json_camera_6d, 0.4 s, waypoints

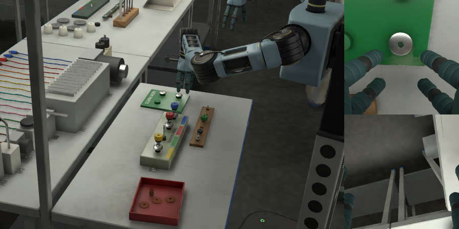R 264 -391 2231, -6 88 47, -48 39 -79, 112, tips 19 -66 131, 19 66 131, -19 66 131, -19 -66 131. L 51 -114 2162, -6 88 47, 22 -45 87, 39, tips 18 28 131, 19 -27 131, -19 -27 131, -19 27 131. Base. Camera 981, 6 -88 -47
{"right": {"position": [0.264, -0.391, 2.231], "rotation": [0.878, 0.268, -0.396, -0.475, 0.392, -0.788], "gripper": 0.112, "thumb": [0.019, -0.066, 0.131], "index": [0.019, 0.066, 0.131], "middle": [-0.019, 0.066, 0.131], "ring": [-0.019, -0.066, 0.131]}, "left": {"position": [0.051, -0.114, 2.162], "rotation": [-0.974, -0.154, 0.168, 0.221, -0.446, 0.867], "gripper": 0.039, "thumb": [0.018, 0.028, 0.131], "index": [0.019, -0.027, 0.131], "middle": [-0.019, -0.027, 0.131], "ring": [-0.019, 0.027, 0.131]}, "base": [0.000, 0.000, 0.000]}

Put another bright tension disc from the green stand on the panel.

{"right": {"position": [0.264, -0.391, 2.231], "rotation": [0.878, 0.269, -0.396, -0.476, 0.392, -0.787], "gripper": 0.112, "thumb": [0.019, -0.066, 0.131], "index": [0.019, 0.066, 0.131], "middle": [-0.019, 0.066, 0.131], "ring": [-0.019, -0.066, 0.131]}, "left": {"position": [0.047, -0.090, 2.173], "rotation": [-0.972, -0.157, 0.173, 0.226, -0.448, 0.865], "gripper": 0.039, "thumb": [0.018, 0.028, 0.131], "index": [0.019, -0.027, 0.131], "middle": [-0.019, -0.027, 0.131], "ring": [-0.019, 0.027, 0.131]}, "base": [0.000, 0.000, 0.000]}
